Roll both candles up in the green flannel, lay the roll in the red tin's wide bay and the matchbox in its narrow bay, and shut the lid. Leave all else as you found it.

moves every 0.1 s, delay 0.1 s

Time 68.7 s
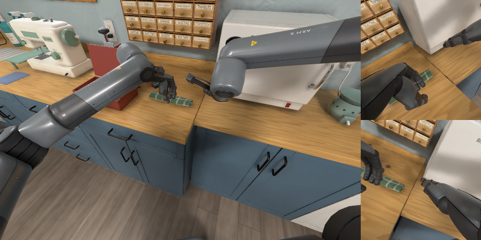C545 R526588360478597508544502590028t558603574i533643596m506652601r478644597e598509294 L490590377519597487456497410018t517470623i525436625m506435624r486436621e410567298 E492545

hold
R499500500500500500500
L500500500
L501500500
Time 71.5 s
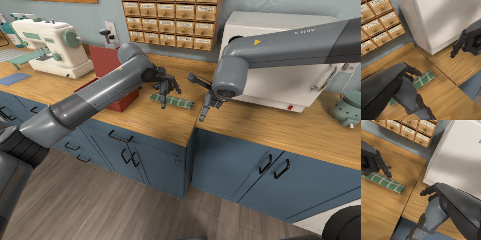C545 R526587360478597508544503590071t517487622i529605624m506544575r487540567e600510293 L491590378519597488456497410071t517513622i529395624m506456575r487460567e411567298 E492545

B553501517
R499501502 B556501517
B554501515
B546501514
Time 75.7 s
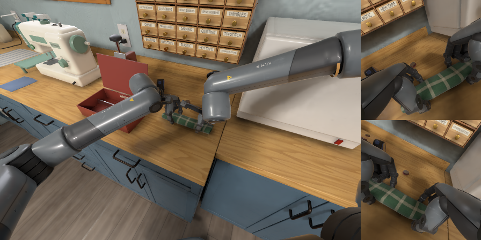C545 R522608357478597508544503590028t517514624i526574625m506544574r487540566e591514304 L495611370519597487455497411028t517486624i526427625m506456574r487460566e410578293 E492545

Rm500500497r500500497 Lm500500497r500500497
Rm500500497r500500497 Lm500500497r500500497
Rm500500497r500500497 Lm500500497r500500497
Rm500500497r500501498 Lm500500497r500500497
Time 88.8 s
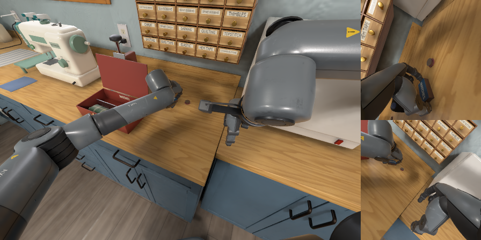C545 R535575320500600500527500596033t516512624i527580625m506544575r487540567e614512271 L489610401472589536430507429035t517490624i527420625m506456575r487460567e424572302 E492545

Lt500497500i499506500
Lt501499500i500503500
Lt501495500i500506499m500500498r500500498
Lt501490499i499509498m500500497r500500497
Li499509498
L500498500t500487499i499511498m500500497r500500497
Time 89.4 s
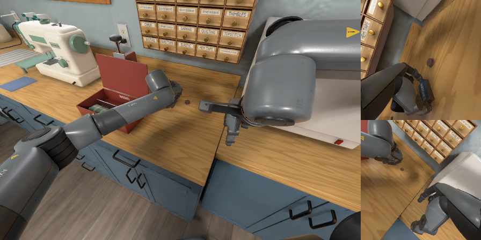C545 R535575320500600500527500596033t516512624i527580625m506544575r487540567e614512271 L489610401472589536430507429032t517489624i526425625m506456573r487460565e424572302 E492545

L500487500t501488499m500500497r500500497
L500474498m500500497
L497462492500503500500m500500497r500500497e489481502
L493458484500506501500
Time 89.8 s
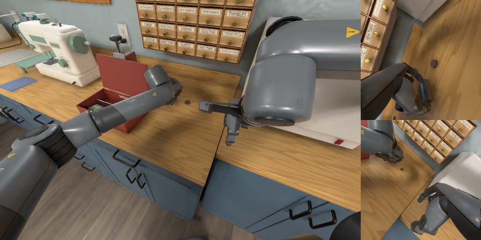C545 R535575320500600500527500596033t516512624i527580625m506544575r487540567e614512271 L489604401473589536430507429031t515488623i526425625m506456569r487460561e423570303 E492545

L485467470500511500500m500500497r500500497
L479483458500516500500
L475492452500519500500t503489499m500500497r500499498
L474494451499519500500
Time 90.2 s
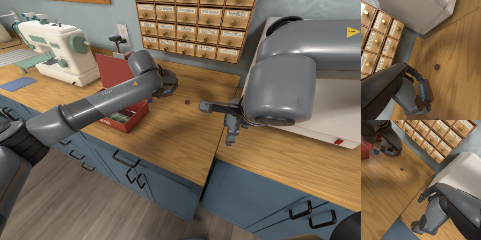C545 R535575320500600500527500596033t516512624i527580625m506544575r487540567e614512271 L484591389478589540419507441031t515488623i526425625m506456566r487459558e409565298 E492545

L474495454499519501500
L472496460499519501500m500499499r500499499e462486464
L467498474499519500500
L461498488499519500500
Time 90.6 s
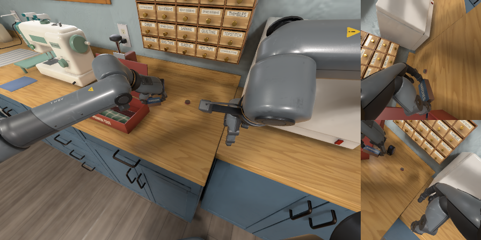C545 R535575320500600500527500596033t516512624i527580625m506544575r487540567e614512271 L473588370490589545406506466032t517488623i526425625m506456564r487458557e390562283 E492545

L456499504499519500500
L452499516499520500500
L450499522499519500500
L449498523499519500500
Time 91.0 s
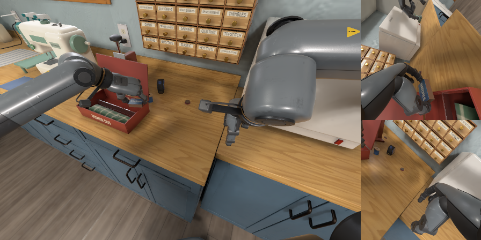C545 R535575320500600500527500596033t516512624i527580625m506544575r487540567e614512272 L455587370503589546400506494032t517488623i526425625m506455564r487458557e384558275 E492545

L451499522500519500500
L454499521500518500500
L463499517500514500500
L474500512500510500500
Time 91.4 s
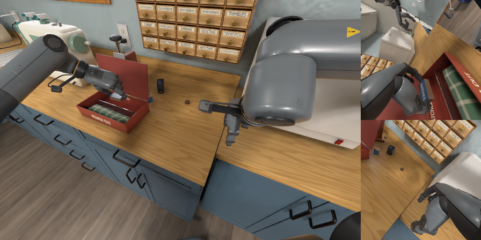C545 R535575320500600501527499596033t516512624i527580625m506544575r487540567e614512271 L434587380516589543403507522032t517488623i526425625m506455564r487458557e390559283 E492545

L486500506
L495499502
L499499500501500501500
L500500500
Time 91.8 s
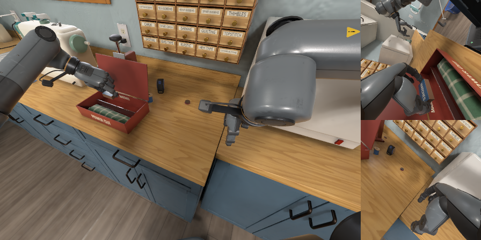C545 R535575320500600500527500596033t516512624i527580625m506544575r487540567e614512271 L427587383520589541405507531032t517488623i526425625m506455564r487458557e394558288 E492545

hold
hold
hold
L503510506
L506520513
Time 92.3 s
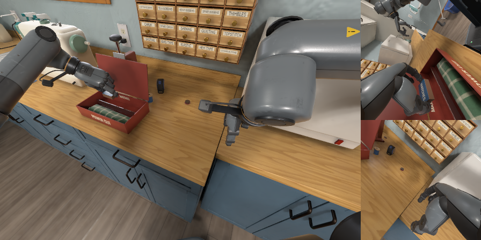C545 R535575320500600500527500596033t516512624i527580625m506544575r487540567e614512271 L427587383520589541405507531032t517488623i526425625m506455564r487458557e394558287 E492545

L508528517
L508530516
L506528510e511505508
L502524504
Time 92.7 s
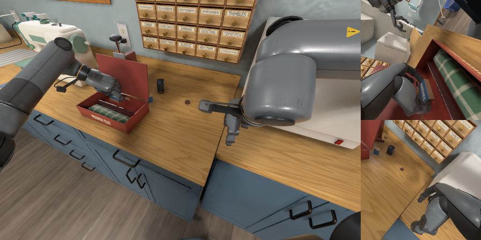C545 R535575320500600500527500596033t516512624i527580625m506544575r487540567e614512271 L430600389520589541405507531032t517488623i526425625m506455564r487458557e402561293 E492545

L499521501
L500519500
L501511500
hold
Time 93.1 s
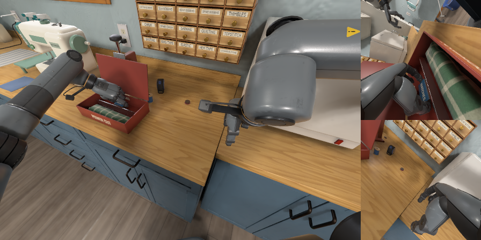C545 R535575320500600500527500596033t516512624i527580625m506544575r487540567e614512271 L430608390520589541405507531032t517488623i526425625m506455564r487458557e403564294 E492545

Lt500489499r500499500
hold
hold
hold
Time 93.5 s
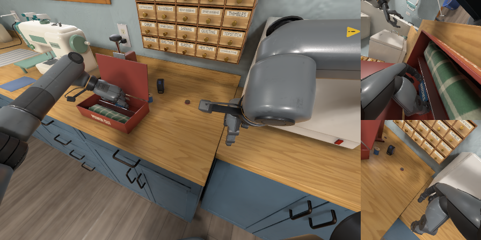C545 R535575320500600500527500596033t516512624i527580625m506544575r487540567e614512271 L430609390520589541405506531032t515488623i526425625m506455564r486457557e403564294 E492545

Lt501494500i499506499
L500499500t501500500i500501500
Lt500501500i500499500
L500499500t500502500i500498500
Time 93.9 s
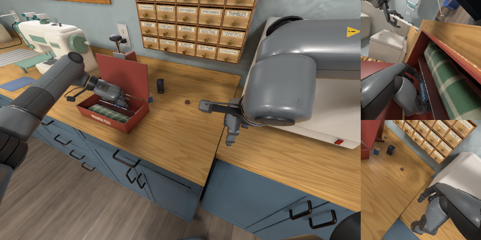C545 R535575320500600500527500596033t516512624i527580625m506544575r487540567e614512271 L430609390519589541405506531033t515489623i526424625m506455564r486457557e403564294 E492545

Lt500502500i500498500
Lt500503500i500497500
Lt501504500i501494500m500501504r500502504
Lt501501500m500501507r500503506
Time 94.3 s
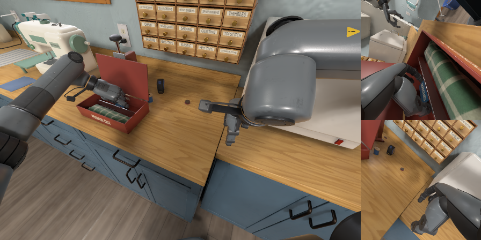C545 R535575320500600500527500596033t516512624i527580625m506544575r487540567e614512271 L430609390520589541405506531038t515492623i527420625m506455564r486457557e403564294 E492545

Lm500502508r500503507
Lt501498500m500500506r500501506
L499494498m500500504r500500504
L498484495m500499503
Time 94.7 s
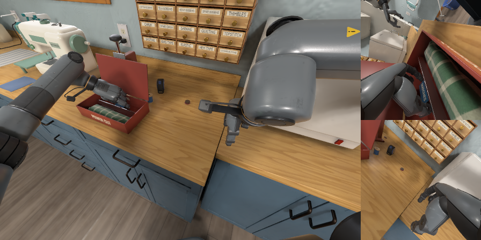C545 R535575320500600500527500596033t516512624i527580625m506544575r487540567e614512271 L430608390520589541405506531039t516492623i527416625m506457572r487460565e403564294 E492545

L496474492499498500500
L495468490498495499500r500500501
L495468489498491497500
L495472490497487495500e479493481
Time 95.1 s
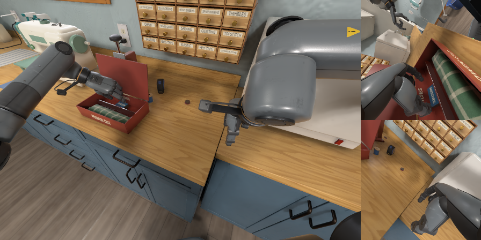C545 R535575320500600500527500596033t516512624i527580625m506544575r487540567e614512271 L428597387518589541404508526039t517491623i527416625m506456575r487460566e398562290 E492545

L496476491496485495500
L496477491495483495500
L497477493496483494500
L498476495496484494500
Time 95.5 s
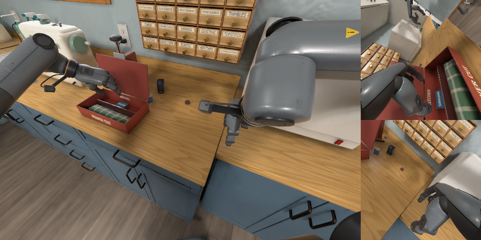C545 R535575320500600500527500596033t516512624i527580625m506544575r487540567e614512271 L426585383515591540401517498039t517491623i527416625m506456575r487460567e388559280 E492545

L500476497496484494500
L501476500496483494500
L501476502496483495500
L502475504496483495500e496486496
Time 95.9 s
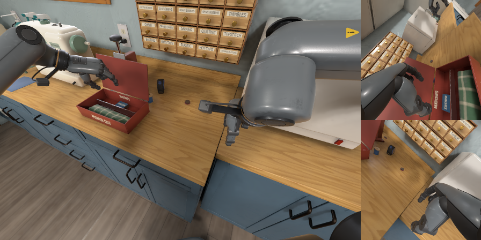C545 R535575320500600500527500596033t516512624i527580625m506544575r487540567e614512271 L426576382513592538406524475039t517491623i527416625m506456575r487460567e385556276 E492545

L503475505496483494500e496485495
L503475506496484494500
L503475506496484495500
L503476506496483495500
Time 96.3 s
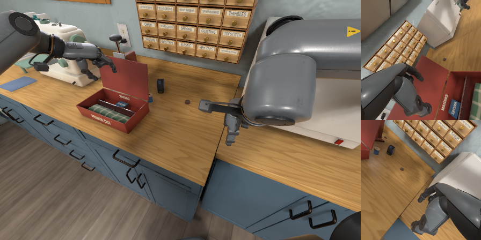C545 R535575320500600500527500596033t516512624i527580625m506544575r487540567e614512271 L427565385511593535417529451039t517491623i527416625m506456575r487460567e383550274 E492545

L503476506496483495500
L503476506496483495500
L504478508496483494500
L505480510496483494500
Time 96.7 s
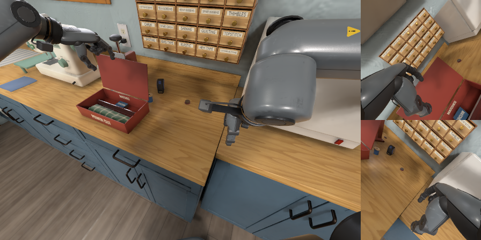C545 R535575320500600500527500596033t516512624i527580625m506544575r487540567e614512271 L428554387510594532435530430039t517491623i527416625m506456575r487460567e384545275 E492545

L506484512496483495500
L506487514496483495500
L508491516496483495500
L509495519496483495500
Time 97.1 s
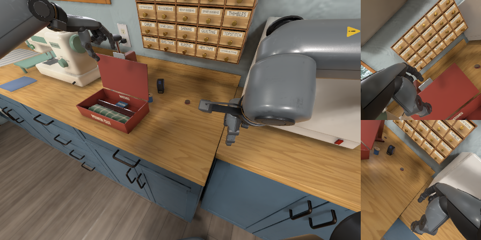C545 R535575320500600500527500596033t516512624i527580625m506544575r487540567e614512271 L431548393510595529457530415039t517491623i527416625m506456575r487460567e387541279 E492545

L510497521496483495500
L511499522496483494500
L510500522496484495500
L509501521497485496500e520494518
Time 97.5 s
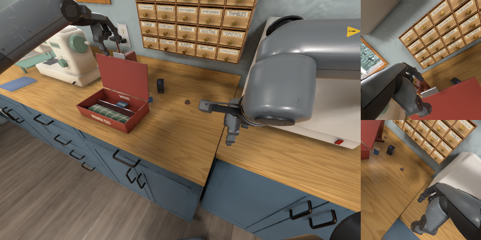C545 R535575320500600500527500596033t516512624i527580625m506544575r487540567e614512271 L435547402511596525483526405039t517491623i527416625m506456575r487460567e394539287 E492545

L507500515498489497500e515494512
L503500506
L500500501500499500500
L499500499
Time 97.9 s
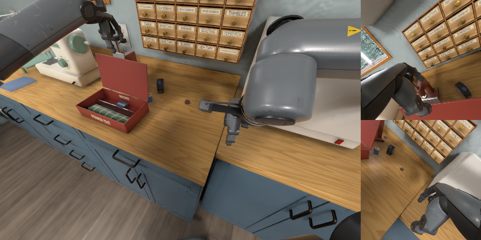C545 R535574320500600500527500596033t516512624i527580625m506544575r487540567e613512271 L438547407511597523496524403039t517491623i527416625m506456575r487460567e400537292 E492545

hold
L500506499t500495500i499506500
L499517498t500490500i499511500
L496525494501500499500t500489500i499512500
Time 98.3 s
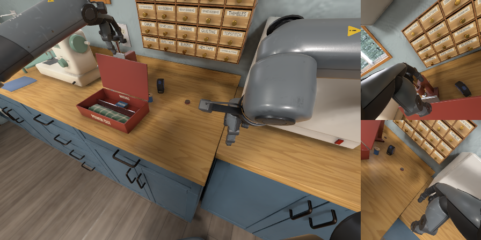C545 R535574320500600500527500596033t516512624i527580625m506544575r487540567e614512271 L438549407511597523496524403035t517489623i527419625m506456575r487460567e400538292 E492545

L493528489t500490500i499507500
L489522479503500499500t500493500i499505500
L484510465506499497500t500495499i499509498m500500499r500500499
L480504456507499496500t500502500i500501500m500500501r500500501
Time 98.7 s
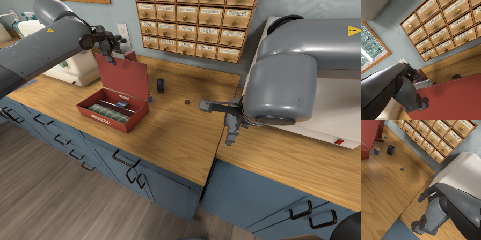C545 R535575320500600500527500596033t516512624i527580625m506544575r487540567e614512271 L434559400512596527496528404019t517478623i526429625m506456575r487460567e392543285 E492545

R500499499500500500500 L478508453508500496500t500499500i500502500m500500501r500500501e466500444
L478515456508501496500t501487498i499512497m500500498r500500498e472495441
R500500500 L480521459507500496500t503474493i498525491
L482528462507500496500t500501500i500497500m500501500r500500499
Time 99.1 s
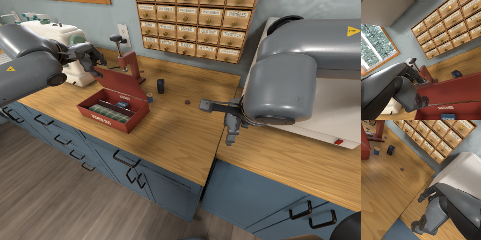C545 R535575320500600500527500596033t516512624i527580625m506544575r487540567e614512271 L425563381517590539499540408008t517472623i525438623m506456574r487460566e378544262 E492545

L483532466508500496500i501488503m500500502r500500502
L485536471508500496500t499515503i502482505r500500502
L489538477507500497500t500507502i501493502
L492538483506501497500t500502501i500499501
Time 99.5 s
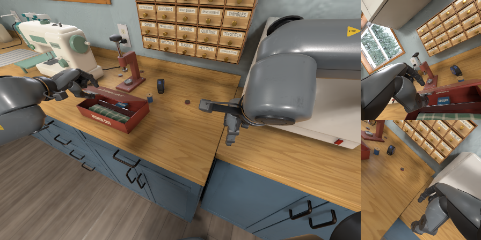C545 R535575320500600500527500596033t516512624i527580625m506544575r487540567e614512272 L419577367522584549501550413017t517477623i526430625m506456575r487460567e373543241 E492545

L494535488505501497500t500499500i500501500
L495530491504500497500
L496525495504500498500
L497522497504500498500
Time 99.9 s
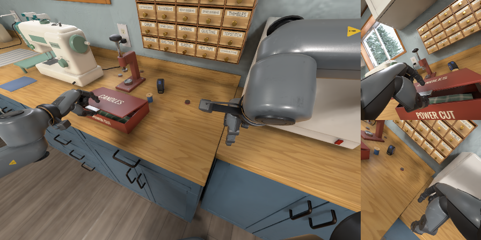C545 R535575320500600500527500596033t516512624i527580625m506544575r487540567e614512271 L417591361526580555503556417017t517477624i526431625m506456575r487460567e373557233 E492545

L498519498503500499500
L498517498502500499500
L499513499
L500509500
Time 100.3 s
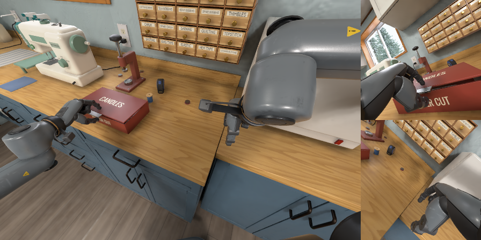C545 R535575320500600500527500596033t516512624i527580625m506544575r487540567e614512271 L416598361527576558504560420018t517477624i526429625m506456575r487460567e375571230 E492545

L500507501i500503499
hold
Li500505499
Li500506499
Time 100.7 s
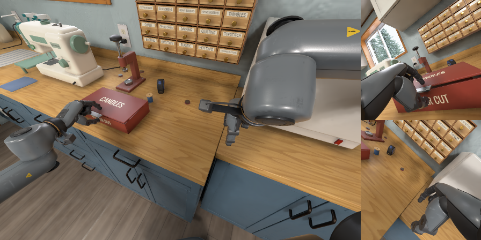C545 R535575320500600500527500596033t516512624i527580625m506544575r487540567e614512272 L416599361527576559504561421018t517477624i526428625m506456575r487460567e375574229 E492545

L500506501i499506499
L500509501i499507499
L500511501i499508499
hold
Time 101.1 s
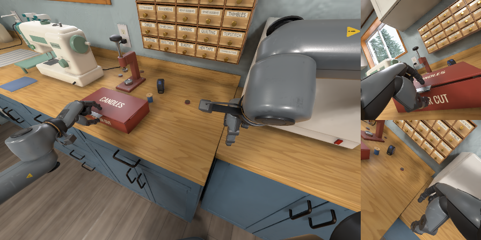C545 R535575320500600500527500596033t516512624i527580625m506544575r487540567e614512272 L416600361527576559504561421018t517477624i526427625m506456575r487460567e376575229 E492545

Li499509499
Li499510499
Li499510499
L499504501i499511498
L498498500i499511498
L492493500i499511498
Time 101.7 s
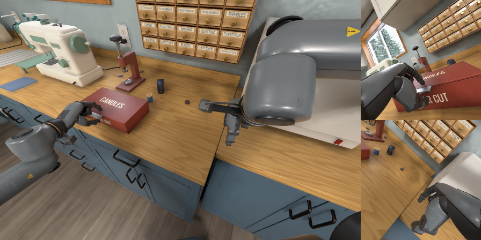C545 R535575320500600500527500596033t516512624i527580625m506544575r487540567e614512272 L416600361527576559504561421018t517477624i526428626m506456575r487460567e376575229 E492545

L480493501
L469494503
L465491505499501501500i501495501
L466485506497502503500i501492501
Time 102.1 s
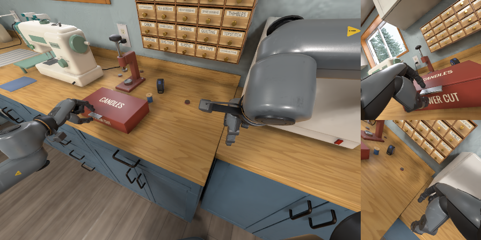C545 R535575320500600500527500596033t516512624i527580625m506544575r487540567e614512271 L408597361527577558504560420012t517477624i525439624m506456575r487460567e374570228 E492545

L469473506494504505500
L473467505492505505500
L474465503493504505500e503444511
L475468502494504505500e504466508
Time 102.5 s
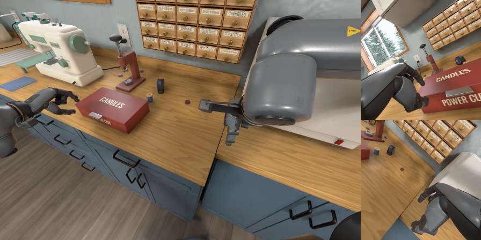C545 R535575320500600500527500596033t516512624i527580625m506544575r487540567e614512271 L393586363525583549495552415016t517476624i525431625m506456575r487460567e373542233 E492545

L479477501495503504500
L484482502496502503500
R500500500 L492491501497502502500
hold
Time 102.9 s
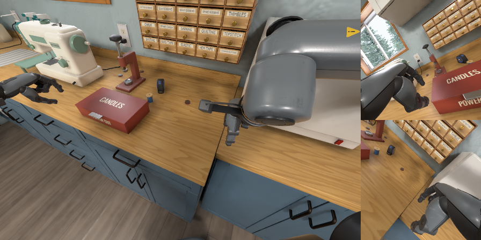C545 R535575320500600500527500596033t516512624i527580625m506544575r487540567e614512271 L385577364523588543489546412016t517476624i526431625m506456575r487460567e374538235 E492545

L501500500500500500500
hold
hold
hold
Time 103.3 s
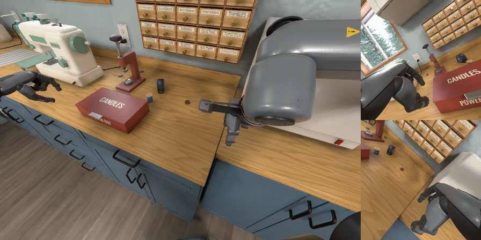C545 R535575320500600500527500596033t516512624i527580625m506544575r487540567e614512271 L384577364522588542488545411016t517476624i526431625m506456575r487460567e374538235 E492545

hold
hold
hold
hold
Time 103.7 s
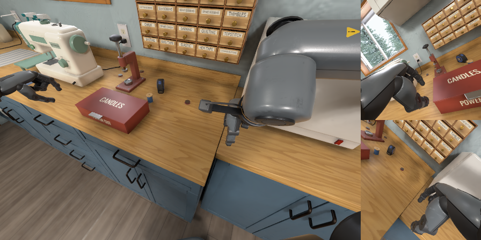C545 R535575320500600500527500596033t516512624i527580625m506544575r487540567e614512271 L384577364522588542488545411016t517476624i526431625m506456575r487460567e374538235 E492545

hold
hold
hold
hold
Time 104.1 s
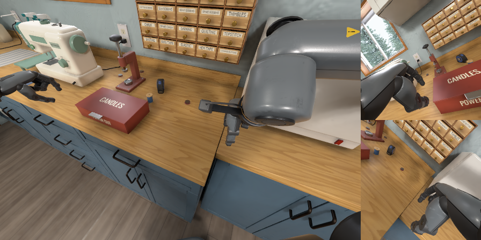C545 R535575320500600500527500596033t516512624i527580625m506544575r487540567e614512271 L384577364522588542488545411016t517476624i526431625m506456575r487460567e374538235 E492545

done
